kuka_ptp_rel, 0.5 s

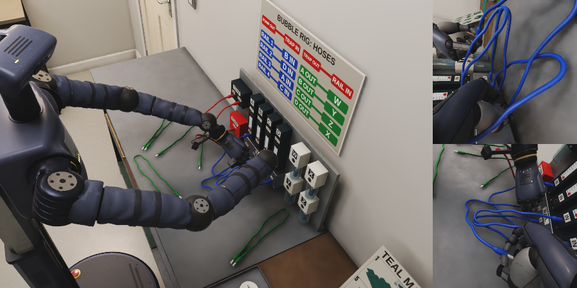R joints 68 21 -73 48 90 -72 -46, 624 -145 76, -23 -19 -96, 33 91 -26, 0, tips 18 36 106, 19 56 108, 6 45 62, -10 43 56, -22 41 51. L joints 56 14 -71 51 81 -28 -81, 710 28 33, 62 2 -79, -3 100 0, 0, tips 16 -37 125, 16 -57 126, 7 -45 63, -10 -43 56, -22 -41 51. Torso joints 791. Base. Camera 170 -858 1157, 30 64 -71, 90 -43 0

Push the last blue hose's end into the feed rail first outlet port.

R: GRIP(0.5)
L: PTP_REL {A1 0.36, A2 -0.48, A3 0.18, A4 -0.60, A5 0.10, A6 -0.32, A7 -0.15}
